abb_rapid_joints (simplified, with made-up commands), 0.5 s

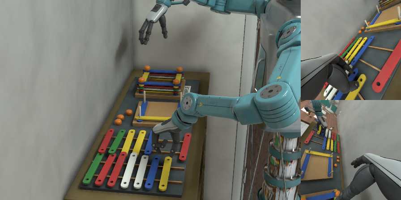R joints 81 50 -59 96 88 -74 -7, 524 -211 282, 1 0 -100, 64 77 0, 96, tips 15 -12 123, 21 106 124, 4 106 125. L joints 50 73 -72 117 44 -43 40, 435 302 58, 0 0 -100, -95 32 0, 15, tips 15 -25 124, 15 -69 125, 7 -43 74. Torso joints 388. Base. Camera 317 1619 834, 11 -91 -41, -99 -12 -1
T_ROB_R: MoveAbsJ [80.8,50.0,-59.1,96.2,87.8,-74.3,-7.3], v10, fine, tool0;
T_ROB_R: g_MoveTo 96.0;
T_ROB_R: Set_thumb [15.0,-12.0,123.1];
T_ROB_R: Set_index [21.2,105.6,124.3];
T_ROB_R: Set_middle [4.1,106.3,125.3];
T_ROB_L: MoveAbsJ [50.2,72.6,-72.3,116.9,43.7,-42.7,40.0], v10, fine, tool0;
T_ROB_L: g_MoveTo 15.4;
T_ROB_L: Set_thumb [14.8,-25.5,124.1];
T_ROB_L: Set_index [15.2,-68.6,125.4];
T_ROB_L: Set_middle [6.7,-43.2,74.0];
Set_torso [388.1];
Set_base [0.0,0.0,0.0];

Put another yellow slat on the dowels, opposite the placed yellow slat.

T_ROB_L: MoveAbsJ [44.6,79.1,-69.8,117.0,35.6,-43.6,57.8], v150, fine, tool0;
T_ROB_L: g_MoveTo 15.6;
T_ROB_L: Set_thumb [14.9,-25.2,124.1];
T_ROB_L: Set_index [15.1,-67.8,125.3];
T_ROB_L: Set_middle [6.7,-43.3,74.2];
Set_base [0.0,-0.1,0.0];
